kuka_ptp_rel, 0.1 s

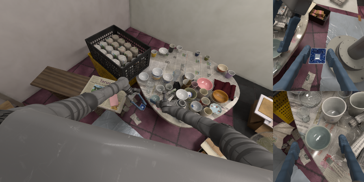R joints 34 16 -86 57 6 -31 77, 561 -65 92, 59 24 -77, 38 -93 0, 103. L joints 32 13 -48 40 112 -86 -90, 445 52 145, -28 -68 -67, -92 38 0, 41. Camera 86 16 991, 50 12 -86, 23 -97 0

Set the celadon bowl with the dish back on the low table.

L: GRIP(32.3)
